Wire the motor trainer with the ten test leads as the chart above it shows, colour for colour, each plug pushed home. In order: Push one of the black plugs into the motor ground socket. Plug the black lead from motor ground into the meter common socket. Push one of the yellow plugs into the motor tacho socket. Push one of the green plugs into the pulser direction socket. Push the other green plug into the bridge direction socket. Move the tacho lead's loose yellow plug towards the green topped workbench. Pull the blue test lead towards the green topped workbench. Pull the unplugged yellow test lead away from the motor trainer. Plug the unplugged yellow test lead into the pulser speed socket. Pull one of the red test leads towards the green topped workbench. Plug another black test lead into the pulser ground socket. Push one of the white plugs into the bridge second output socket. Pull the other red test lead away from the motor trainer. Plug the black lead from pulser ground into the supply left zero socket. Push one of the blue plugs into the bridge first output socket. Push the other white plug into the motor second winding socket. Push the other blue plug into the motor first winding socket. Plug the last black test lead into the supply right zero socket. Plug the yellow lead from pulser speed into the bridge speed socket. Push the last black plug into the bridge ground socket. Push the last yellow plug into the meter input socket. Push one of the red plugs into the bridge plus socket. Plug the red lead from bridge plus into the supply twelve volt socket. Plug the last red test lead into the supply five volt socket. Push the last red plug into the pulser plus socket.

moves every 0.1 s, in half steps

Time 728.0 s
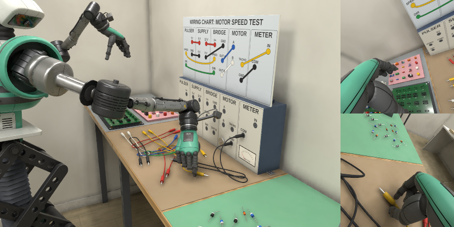C519 R519626468511599498482500402008t515530624i515563626m507543572r490540565l478540558e457555442 L438542583500600500430500428096t515512623i521394624m504394625r487393622l472396602e361540605

R500496500i500499499m500501502
R500492500r500500501l501499502
R498486499500502500500
R496474502500510500500l500499501
R492464505500522500500l500499500
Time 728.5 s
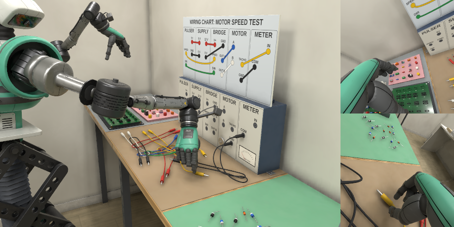C519 R519622468511599498478500403007t515531624i515562625m507543574r490540566l479539560e457554441 L438542583500600500430500428096t515512623i521394624m504394625r487393622l472396602e361540605

R482466510500530500500e505490508
R471474513500532500500
R475484511498522499500
hold
hold
